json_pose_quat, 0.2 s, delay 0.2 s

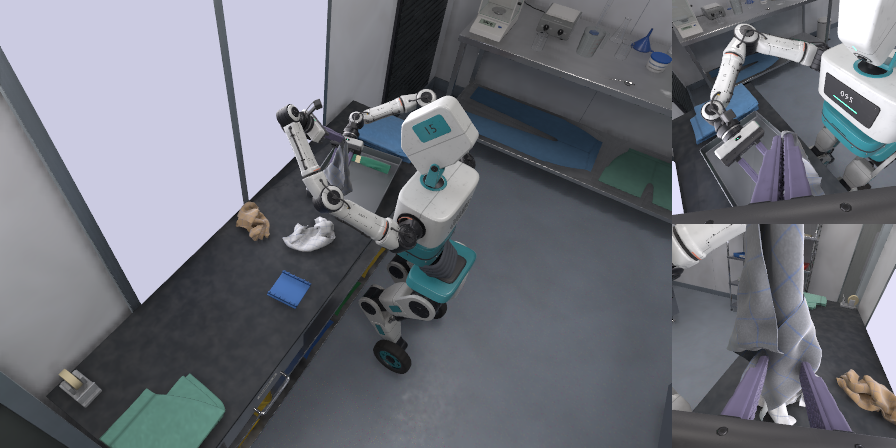R 450 77 259, -24 89 -39, 96 26 0, 44. L 423 118 495, -33 -69 -64, -90 43 1, 3. Base. Camera -290 1231 1639, 33 -53 -78, -81 -58 6
{"right": {"position": [0.450, 0.077, 0.259], "rotation": [0.440, -0.507, -0.662, -0.334], "gripper": 0.044}, "left": {"position": [0.423, 0.118, 0.495], "rotation": [0.361, 0.485, -0.764, 0.224], "gripper": 0.003}, "base": [0.000, 0.000, 0.000]}

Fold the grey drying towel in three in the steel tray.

{"right": {"rotation": [0.439, -0.508, -0.661, -0.335]}, "left": {"position": [0.424, 0.118, 0.495], "rotation": [0.361, 0.486, -0.764, 0.224], "gripper": 0.005}}
